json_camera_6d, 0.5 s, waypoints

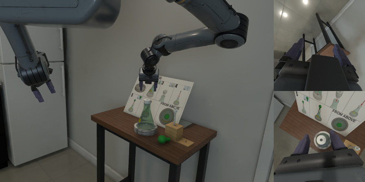R 59 -17 1051, 1 64 77, 100 7 -6, 62. L -511 25 1138, 28 88 40, 26 -47 85, 94. Base. Camera 1343, 5 -97 -25
{"right": {"position": [0.059, -0.017, 1.051], "rotation": [0.091, -0.763, 0.640, 0.996, 0.066, -0.063], "gripper": 0.062}, "left": {"position": [-0.511, 0.025, 1.138], "rotation": [-0.924, 0.131, 0.360, 0.263, -0.465, 0.845], "gripper": 0.094}, "base": [0.000, 0.000, 0.000]}

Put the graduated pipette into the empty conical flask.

{"right": {"position": [0.121, -0.005, 1.006], "rotation": [0.210, -0.738, 0.641, 0.974, 0.102, -0.201], "gripper": 0.062}, "left": {"position": [-0.511, 0.025, 1.137], "rotation": [-0.924, 0.131, 0.359, 0.263, -0.465, 0.845], "gripper": 0.094}, "base": [0.000, 0.000, 0.000]}
